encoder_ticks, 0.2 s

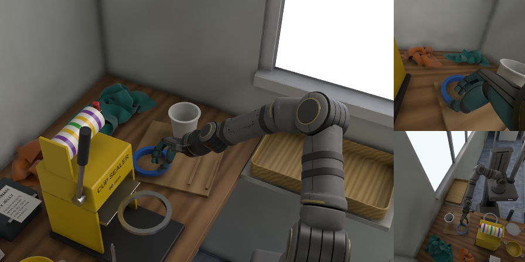R joints 91 55 47 102 14 0 -18, 458 -352 61, 46 32 -83, 57 -82 0, 22, tips 13 22 105, 18 57 106, 3 57 105. Torso joints 548. Base. Camera 186 591 1063, 13 -73 -67, -98 -19 2
3086,2670,2579,3207,2206,2045,1842,22,13,22,105,18,57,106,3,57,105,548,0,0,2048

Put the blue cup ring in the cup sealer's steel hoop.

3082,2712,2575,3197,2192,2019,1831,23,12,22,105,18,57,106,3,57,105,548,0,0,2048
